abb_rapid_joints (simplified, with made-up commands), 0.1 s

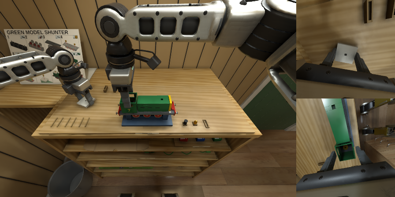R joints 105 3 -93 88 104 -89 -6, 388 66 135, 0 -1 -100, -100 -1 0, 62. L joints 84 55 -89 93 86 -86 14, 477 291 25, 1 0 -100, -40 -91 0, 55. Torso joints 398. Base. Head 0 45. Camera 121 0 393, 71 0 -71, 0 -100 0
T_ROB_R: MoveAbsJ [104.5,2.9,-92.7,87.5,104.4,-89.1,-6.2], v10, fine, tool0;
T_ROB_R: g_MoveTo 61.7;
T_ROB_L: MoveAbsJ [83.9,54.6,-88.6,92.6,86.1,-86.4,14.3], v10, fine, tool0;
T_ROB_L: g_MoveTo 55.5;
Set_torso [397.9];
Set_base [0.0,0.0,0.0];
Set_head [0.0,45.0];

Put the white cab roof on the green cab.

T_ROB_R: MoveAbsJ [106.5,6.0,-90.9,89.8,106.3,-91.1,-6.4], v200, fine, tool0;
T_ROB_L: MoveAbsJ [84.4,54.5,-88.4,93.0,86.4,-87.0,14.6], v20, fine, tool0;
T_ROB_L: g_MoveTo 51.0;
